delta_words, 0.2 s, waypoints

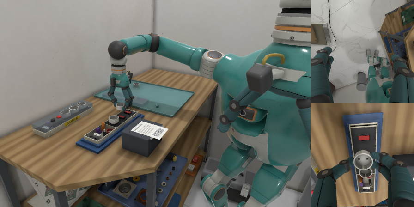R -141 372 775, 0 100 0, 88 0 -47, 33, tips 0 -25 145, 12 25 146, -12 25 147. L 164 174 230, 0 100 0, -53 0 85, 126, tips 0 75 145, 12 -74 147, -12 -74 147. Base. Camera 462, 1 42 91, 100 -3 0

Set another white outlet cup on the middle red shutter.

R right 2 down 14 near 9 ccw 1 close 15t500512496i500489497m500488497 L right 0 B500500500
